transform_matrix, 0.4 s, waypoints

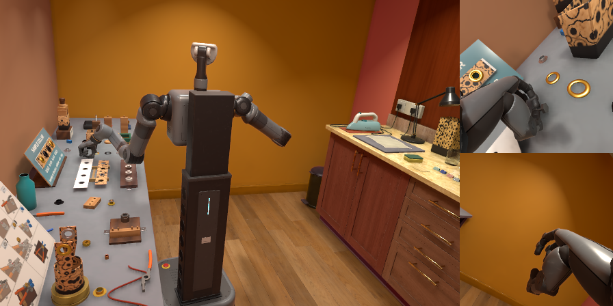R 529 -396 307, 56 -9 -82, 81 -14 57, 16, tips 17 24 108, 26 69 109, 6 44 75, -13 40 67. L 555 509 5, 3 4 -100, -45 -89 -5, 0, tips 17 -35 107, 25 -54 109, 6 -44 68, -13 -41 60. Base. Camera -1501 518 809, 86 -39 -34, -38 -92 9
right matrix: 0.167 0.808 0.565 0.529 0.986 -0.142 -0.088 -0.396 0.009 0.572 -0.820 0.307; gripper: 0.016; thumb: 0.017 0.024 0.108; index: 0.026 0.069 0.109; middle: 0.006 0.044 0.075; ring: -0.013 0.040 0.067
left matrix: 0.893 -0.449 0.032 0.555 -0.450 -0.892 0.039 0.509 0.011 -0.049 -0.999 0.005; gripper: 0.000; thumb: 0.017 -0.035 0.107; index: 0.025 -0.054 0.109; middle: 0.006 -0.044 0.068; ring: -0.013 -0.041 0.060
base: 0.000 0.000 0.000

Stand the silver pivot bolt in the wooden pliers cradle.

right middle: 0.006 0.044 0.074
left matrix: 0.880 -0.475 -0.004 0.564 -0.473 -0.878 0.071 0.503 -0.037 -0.061 -0.997 0.077; thumb: 0.018 -0.037 0.107; index: 0.025 -0.051 0.108
